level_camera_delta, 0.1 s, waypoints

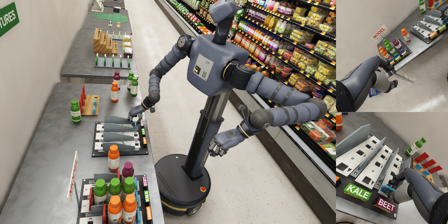R -76 873 1026, 0 100 -3, -99 0 -17, 7, tips 15 33 124, 25 55 126, 7 56 125, -10 43 56, -22 42 51. L 302 603 589, 1 100 0, 99 -1 16, 18, tips 15 -30 124, 24 -64 125, 6 -63 125, -10 -41 66, -21 -39 59. Base. Camera 921, 9 59 80, 99 -16 0

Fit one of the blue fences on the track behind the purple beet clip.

R480460510500499501523t500489500i500515500m500514500r500500504l501497503 L501500500500500500501t500501500i500500500m500500500r500500500l500500500 B499500499
